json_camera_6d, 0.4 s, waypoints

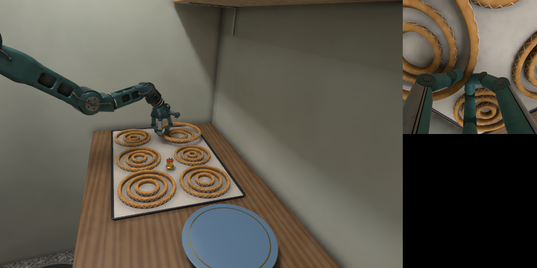R -202 -1 1204, -7 90 43, -81 20 -55, 6, tips 0 -22 152, 6 3 150, -5 3 150. Base. Camera 583, 7 -90 -43
{"arm": {"position": [-0.202, -0.001, 1.204], "rotation": [0.577, 0.386, -0.719, -0.814, 0.200, -0.546], "gripper": 0.006, "thumb": [0.000, -0.022, 0.152], "index": [0.006, 0.003, 0.150], "middle": [-0.005, 0.003, 0.150]}, "base": [0.000, 0.000, 0.000]}

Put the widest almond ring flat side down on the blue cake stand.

{"arm": {"position": [-0.131, 0.026, 1.078], "rotation": [0.359, 0.424, -0.831, -0.931, 0.100, -0.351], "gripper": 0.032, "thumb": [0.000, 0.011, 0.132], "index": [-0.027, -0.015, 0.117], "middle": [0.027, -0.016, 0.118]}, "base": [0.000, 0.000, -0.001]}
